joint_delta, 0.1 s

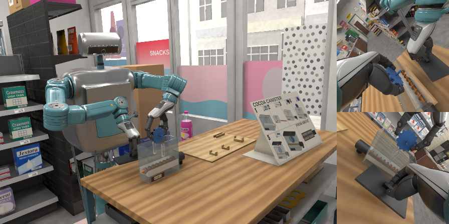R joints 81 30 -92 125 38 -100 104, 435 -94 83, 0 0 -100, 98 -21 0, 7, tips 15 36 124, 21 58 125, 5 59 125. L joints 92 2 -76 49 106 -73 -51, 556 -57 180, 0 0 -100, 7 100 0, 58, tips 15 -10 124, 21 -79 126, 4 -87 125. Torso joints 321. Base. Camera 1353 -756 493, -71 68 -21, 70 71 -5

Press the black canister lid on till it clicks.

R500500500500500500500493t500511496i500494498m499496499 L494500499501497505498485t499489499i499501500m501508499 B500500500
